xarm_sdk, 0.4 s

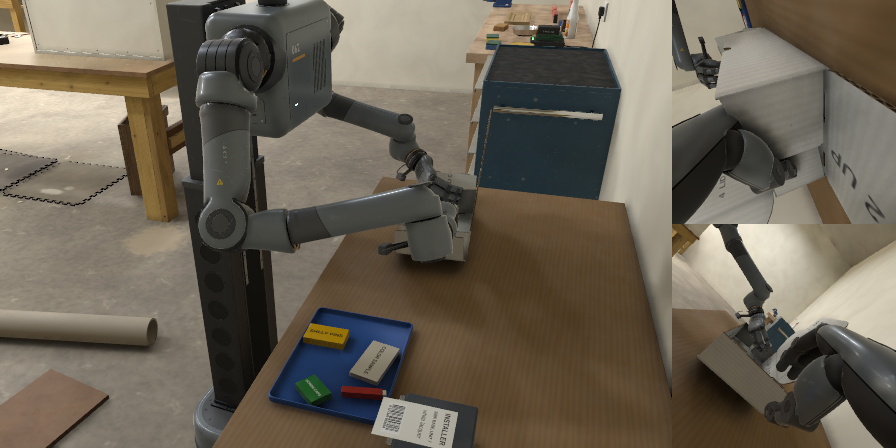R 447 -90 139, 6 58 -82, -18 81 56, 40, tips 17 19 124, 26 75 125, 6 75 125, -15 75 121. L 406 296 51, 91 7 -42, -8 100 0, 0, tips 17 -38 123, 24 -51 125, 6 -51 124, -13 -49 120. Base. Camera 660 -1161 741, -34 82 -47, 93 37 -2
right.set_servo_cartesian([446.8, -90.3, 139.2, 145.6, 8.8, -173.3])
right.set_gripper_position(352)
right.move_thumb(16.8, 18.7, 123.6)
right.move_index(26.1, 74.7, 124.5)
right.move_middle(5.6, 75.3, 125.0)
right.move_ring(-15.1, 75.3, 120.9)
left.set_servo_cartesian([405.7, 296.3, 51.5, -180.0, 65.2, -175.5])
left.set_gripper_position(0)
left.move_thumb(17.0, -37.5, 123.3)
left.move_index(23.8, -50.9, 124.9)
left.move_middle(5.6, -51.3, 124.4)
left.move_ring(-12.8, -49.5, 120.2)
base.move(0.0, 0.0, 0.0)

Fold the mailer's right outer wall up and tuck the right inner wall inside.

right.set_servo_cartesian([445.8, -89.9, 113.3, 144.7, 8.5, -173.7])
right.set_gripper_position(292)
right.move_thumb(16.8, 22.7, 123.6)
right.move_index(26.1, 71.2, 124.5)
right.move_middle(5.6, 70.3, 124.0)
right.move_ring(-15.1, 71.3, 120.9)
left.set_servo_cartesian([407.4, 296.2, 47.3, -179.4, 66.3, -175.3])
left.move_thumb(21.8, -68.8, 107.6)
left.move_index(21.8, -28.2, 113.0)
left.move_middle(5.6, -48.1, 122.1)
left.move_ring(-12.8, -42.1, 116.4)
